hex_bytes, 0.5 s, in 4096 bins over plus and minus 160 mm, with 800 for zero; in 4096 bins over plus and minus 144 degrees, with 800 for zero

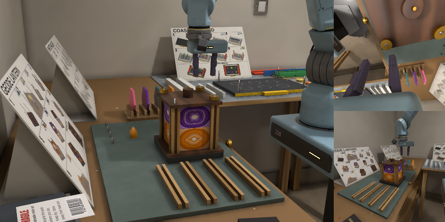R 86 190 1006, 0 100 0, -97 0 -24, 38. Base. Camera 406, 0 29 96, 100 0 0

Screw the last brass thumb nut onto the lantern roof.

800800800800800800775800AF0800
